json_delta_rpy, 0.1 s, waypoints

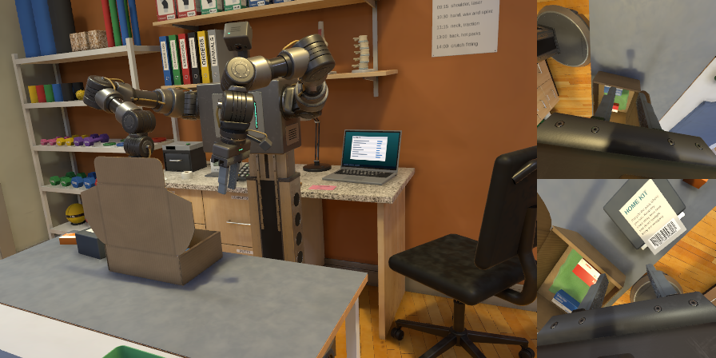R 524 -190 137, 20 -10 -97, -57 -82 -3, 67. L 625 251 265, -1 -25 -97, 100 0 -1, 36. Base. Camera 1538 858 546, -86 -46 -24, -45 89 -7

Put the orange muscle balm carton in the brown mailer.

{"right": {"position": {"x": 10.0, "y": -67.7, "z": -0.1}, "rotation": {"roll": 0.8, "pitch": 1.4, "yaw": -10.0}}, "left": {"position": {"x": 42.9, "y": -25.3, "z": 17.7}, "rotation": {"roll": -1.8, "pitch": -0.1, "yaw": 0.0}}, "base": {"forward": -0.1, "left": 0.0, "turn_left": 0.0}}
